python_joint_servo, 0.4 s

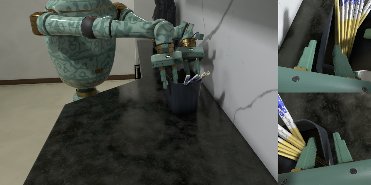R joints 100 -5 -95 28 103 -92 100, 713 -94 116, 33 -18 -93, -60 -80 -6, 32. L joints 78 5 -45 50 74 -75 15, 736 31 124, 51 -44 -74, -60 -79 6, 32. Torso joints 297. Camera 1235 -818 479, -63 66 -40, 73 68 -3
right.servo_j([1.738, -0.084, -1.664, 0.481, 1.797, -1.613, 1.749])
right.gripper.move(0.032)
left.servo_j([1.360, 0.088, -0.789, 0.879, 1.296, -1.306, 0.256])
left.gripper.move(0.032)
torso.move(0.297)

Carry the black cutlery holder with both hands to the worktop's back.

right.servo_j([1.804, -0.059, -1.621, 0.523, 1.838, -1.712, 1.785])
left.servo_j([1.423, 0.092, -0.768, 0.893, 1.342, -1.400, 0.306])
